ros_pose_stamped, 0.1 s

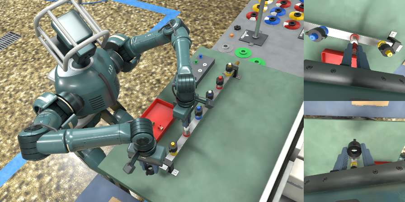R 494 -197 156, 0 0 -100, -97 -25 0, 31. L 493 43 130, -1 0 -100, 1 -100 0, 12. Base. Camera 828 -512 986, -44 50 -74, 82 56 -11
right_pose: {position: {x: 0.4942, y: -0.1970, z: 0.1557}, orientation: {x: 0.792, y: -0.610, z: 0.000, w: 0.000}}
right_gripper: {position: 0.0313}
left_pose: {position: {x: 0.4928, y: 0.0433, z: 0.1298}, orientation: {x: -1.000, y: -0.007, z: 0.004, w: 0.001}}
left_gripper: {position: 0.0119}
base: {forward: 0.0000, left: 0.0000, turn_left: 0.000}

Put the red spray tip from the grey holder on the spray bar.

right_gripper: {position: 0.0000}
left_pose: {position: {x: 0.4928, y: 0.0433, z: 0.1198}, orientation: {x: -1.000, y: -0.007, z: 0.004, w: 0.001}}
left_gripper: {position: 0.0091}
base: {forward: -0.0002, left: -0.0001, turn_left: 0.000}
